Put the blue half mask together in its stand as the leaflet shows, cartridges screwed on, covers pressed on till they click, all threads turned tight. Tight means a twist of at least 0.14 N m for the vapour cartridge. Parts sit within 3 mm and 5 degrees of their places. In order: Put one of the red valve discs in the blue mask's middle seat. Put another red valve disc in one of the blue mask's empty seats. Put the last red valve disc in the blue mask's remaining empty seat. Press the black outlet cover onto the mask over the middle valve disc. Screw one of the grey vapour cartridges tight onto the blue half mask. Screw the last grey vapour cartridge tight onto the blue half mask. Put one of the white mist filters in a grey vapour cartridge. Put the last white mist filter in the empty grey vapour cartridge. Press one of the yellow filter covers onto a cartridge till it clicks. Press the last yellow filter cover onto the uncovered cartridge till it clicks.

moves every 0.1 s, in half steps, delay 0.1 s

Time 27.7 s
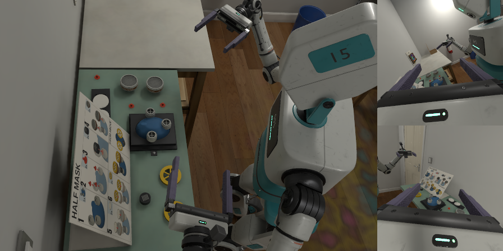C555 R545707491435507424424494565128e627758508 L532691353508507599597523491128e573745277

hold
B501500506
B504500521
R499500498 L499500498 B508500539
R496500498 B511501551
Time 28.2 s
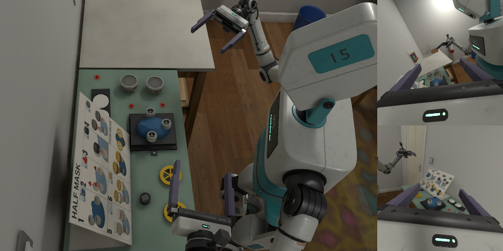C555 R540707488438507422421494561128e623758509 L533691350504507600597523495128e575745275

B512501554
R499500498 B510500548
B507500533
B503500514
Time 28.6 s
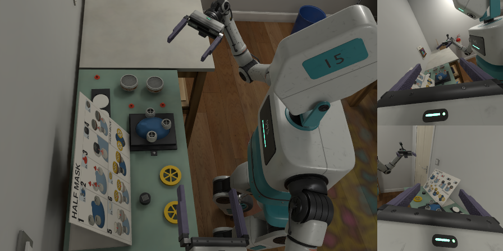C555 R521707474451507413413494548128e600757507 L535691336489507599597523510128e589745269

R502500503 L501500502
hold
hold
hold
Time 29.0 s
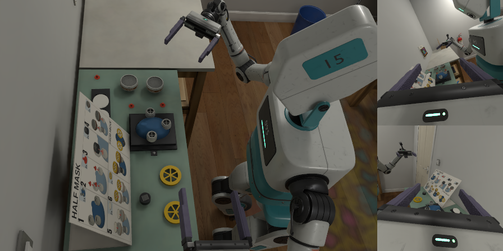C555 R520707473452507413412494548128e597758507 L536691336488507599597523511128e591745269

hold
hold
R500492500503502498500
R497486499506504494500
R491500496510506489500
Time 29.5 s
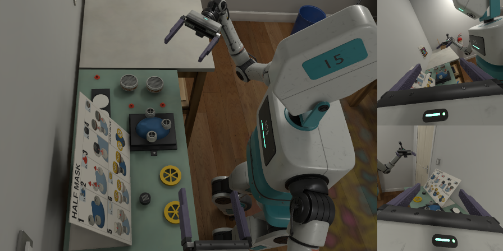C555 R520706473452508413413494548128e597757507 L536691336488507599597523511128e591745269

R484524493514508485460
R480556493518512480460
R481582495522514478460
R484596496522514478500
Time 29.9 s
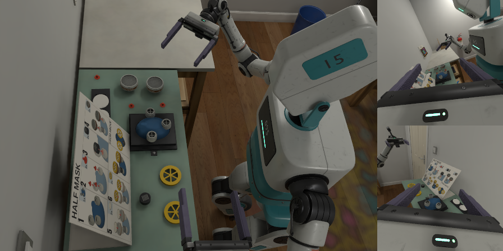C555 R517714472447526419416499554128e599753511 L536691336488507599597523511128e591745269

R484598496523514477460
R485596495523516477460
R485594498522516478460
R485596498522516478466
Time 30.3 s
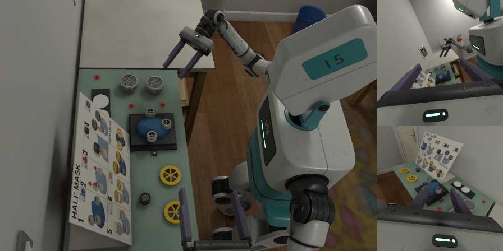C555 R513735471445548431423503564055e605753512 L536691336488507599597523511128e591745269

R485596498523518480500e513498502
R486594496523518480500e510500501
R486592496523518480500e502496503
R487582498520518483500
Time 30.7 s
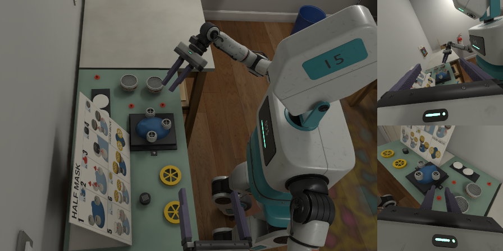C555 R510756470447567448433503574032e608753512 L536691336488507599597523511128e591745269

R489568497518514487500
R492548498513510490500
R495528499508506493500
R497514499
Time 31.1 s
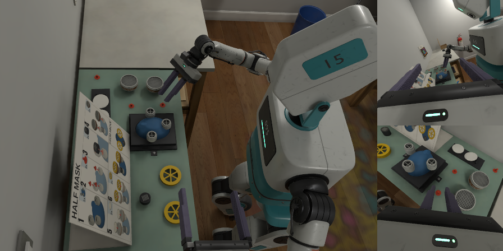C555 R508770470449577462440500580032e607752513 L536691336488507599597523511128e591745269

hold
hold
R500498500500502500500
hold
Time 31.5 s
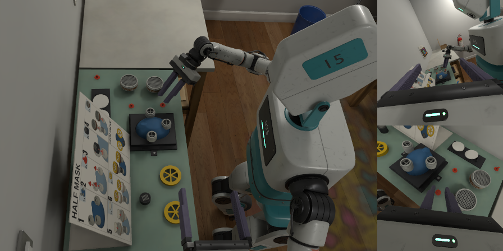C555 R507771470449578463441500581032e606752513 L536691336488507599597523511128e591745269

R502500499500500500500
R500502500
R496512493
R495524487
R496526489
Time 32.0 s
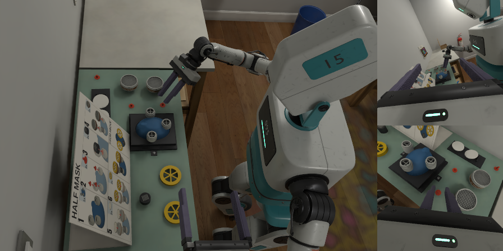C555 R507772469449578463441500581032e606752513 L536691336488507599597523511128e591745269

R497522495
R499516498
R499508498
hold
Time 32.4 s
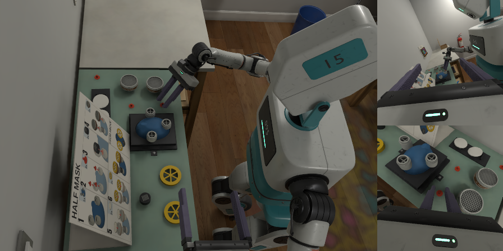C555 R506777467449578463441500581032e607754511 L536691336488507599597523511128e591745269

hold
R500500500500500500476
hold
hold
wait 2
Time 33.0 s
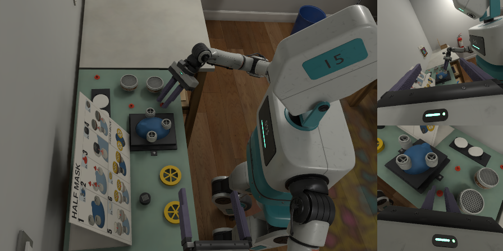C555 R506777467449578463441500581017e607754511 L536691336488507599597523511128e591745269

R500500500500500500497
R500498500
R500488500
R501476497500498500500
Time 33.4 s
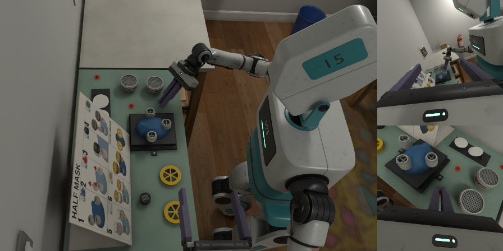C555 R506777467449578463441500581007e607754511 L536691336488507599597523511128e591745269

R502458485500490500500
R506442471502482499500
R507436449502478499500
R509438429499474498500e433484500
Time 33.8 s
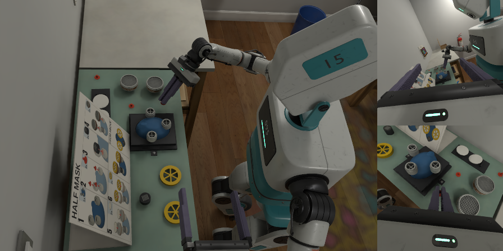C555 R507768464452578460435500576007e602750514 L536691336488507599597523511128e591745269

R512448414499472498500e428492489
R513460409500472500500e429498479
R512474414498476501500
R509488425498480501500
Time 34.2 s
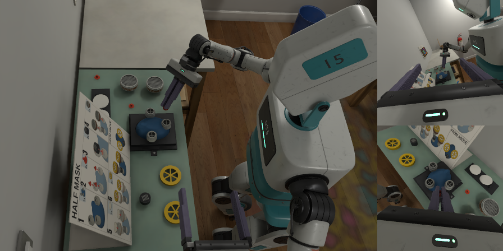C555 R509757446462579452422500562007e586748512 L536691336488507599597523511128e591745269

R506500448498484501500
R504508472498490501500
R503506489
hold
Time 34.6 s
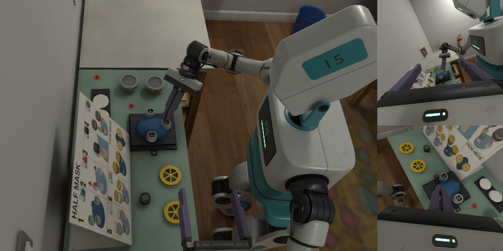C555 R511756435467578447415500553007e579749508 L536691336488507599597523511128e591745269

R500500500
hold
R500502500
R501510502
R499518503
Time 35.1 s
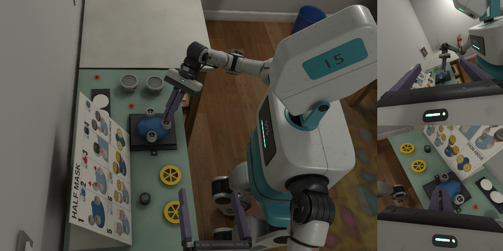C555 R511756434467578446415500552007e580749508 L536691336488507599597523511128e591745269

R499520503
R501518502
R500512500
R500510500500500500513
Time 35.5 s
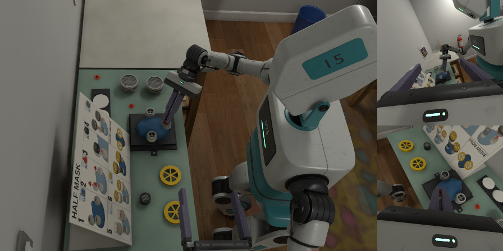C555 R511760434467578446415500552007e582751508 L536691336488507599597523511128e591745269

hold
hold
hold
hold
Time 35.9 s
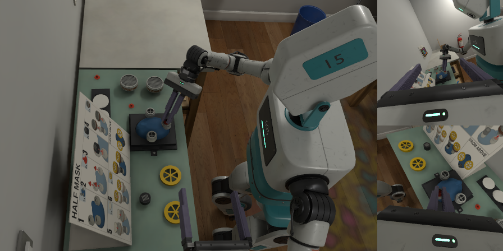C555 R511761434467578446415500552020e583751508 L536691336488507599597523511128e591745269

hold
R500498500
R500488504
R499476510500500500512
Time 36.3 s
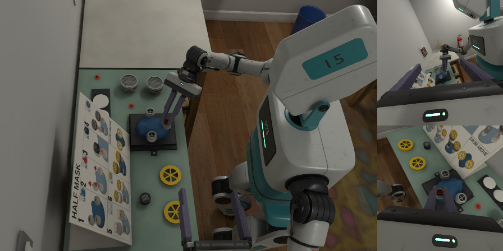C555 R511761434467578446415500552020e583751508 L536691336488507599597523511128e591745269

R486464524501506497500
R471462538501514497500
R457474549503524498500
R445490556503532498500e484490500
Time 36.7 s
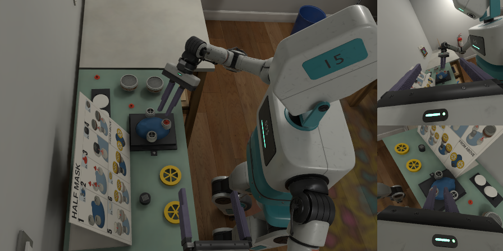C555 R507754441464578449419500558032e580747510 L536691336488507599597523511128e591745269

R438504556503536498500
R436516552502538499500
R436524552500540500500
R438532548501540502500
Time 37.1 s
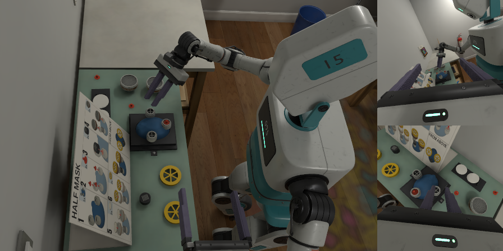C555 R493755453453580462438501578032e577746509 L536691336488507599597523511128e591745269

R439540543501538502500
R444544538499536503500
R453546530500534504500
R463544520499530505500
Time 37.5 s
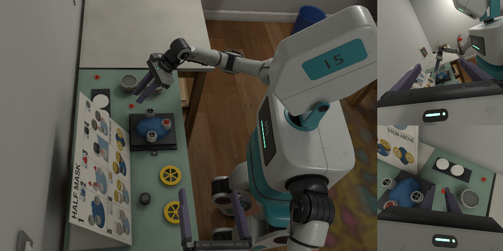C555 R480764462444579477462500593032e576748507 L536691336488507599597523511128e591745269

R476534510499520505500e505524481
R489522504499512503500
R495510503
hold
